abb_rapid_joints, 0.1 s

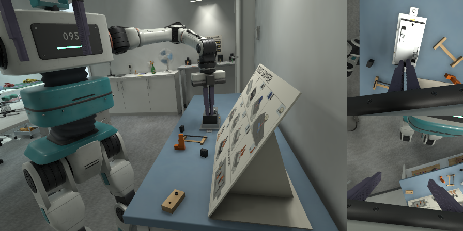R joints 127 36 -84 115 -50 101 -95, 300 -115 363, 0 0 -100, 0 100 0, 128. L joints 104 77 -117 112 88 -76 -12, 388 389 73, 0 0 -100, 73 69 0, 7. Torso joints 389. Base. Camera 811 -336 351, -62 72 -32, 78 62 -10
T_ROB_R: MoveAbsJ [126.9,35.6,-83.9,115.1,-50.4,100.5,-95.0], vmax, fine, tool0;
T_ROB_R: g_MoveTo 128.0;
T_ROB_L: MoveAbsJ [103.6,76.7,-117.2,111.8,87.9,-75.9,-12.0], vmax, fine, tool0;
T_ROB_L: g_MoveTo 6.8;
Set_torso [389.4];
Set_base [0.0,0.0,0.0];

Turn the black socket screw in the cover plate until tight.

T_ROB_L: MoveAbsJ [102.1,76.7,-115.5,111.8,87.7,-76.4,-40.9], vmax, fine, tool0;
T_ROB_L: g_MoveTo 0.0;
Set_base [-0.1,0.0,0.0];
